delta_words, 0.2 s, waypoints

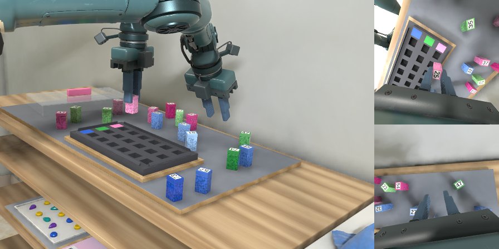R 91 263 982, 28 88 39, 81 0 -58, 34. L -119 239 996, 0 100 0, 49 0 87, 20. Base. Camera 358, 2 29 96, 100 -6 0

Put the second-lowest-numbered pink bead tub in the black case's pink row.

R right 0 L right 7 down 21 near 22 cw 16 close 10
